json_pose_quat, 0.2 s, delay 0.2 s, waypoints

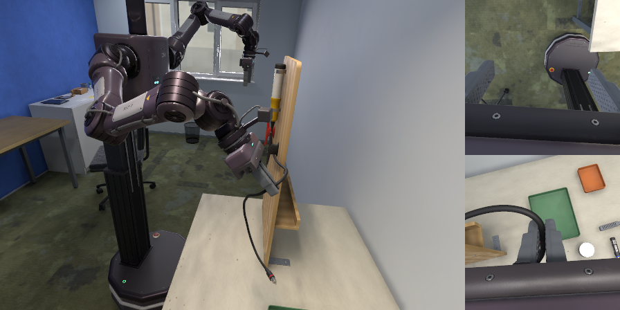R 660 -526 472, 67 -3 -74, -4 -100 0, 7. L 464 325 562, 0 0 -100, 0 -100 0, 110. Base. Camera 652 -983 760, -16 89 -43, 98 21 6
{"right": {"position": [0.660, -0.526, 0.472], "rotation": [0.006, 0.932, -0.022, 0.361], "gripper": 0.007}, "left": {"position": [0.464, 0.325, 0.562], "rotation": [0.000, -1.000, 0.000, 0.001], "gripper": 0.110}, "base": [0.000, 0.000, 0.000]}

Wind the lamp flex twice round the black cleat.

{"right": {"position": [0.656, -0.487, 0.568], "rotation": [-0.001, 0.933, -0.002, 0.360], "gripper": 0.005}, "left": {"rotation": [-0.001, -1.000, 0.000, 0.000]}, "base": [0.000, -0.001, 0.001]}
